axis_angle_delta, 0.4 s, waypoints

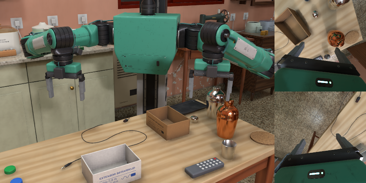R 670 -176 934, 0 0 -100, 0 100 0, 110. L 613 323 956, 0 0 -100, 0 100 0, 110. Camera 1542 287 1308, -91 -21 -35, -22 97 0

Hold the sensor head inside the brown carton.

right position: -0.6 -0.4 -0.1; gripper: 5.6
left position: -0.3 -1.9 0.2; rotation: 0.25 0.85 -0.46 3.4; gripper: 5.8
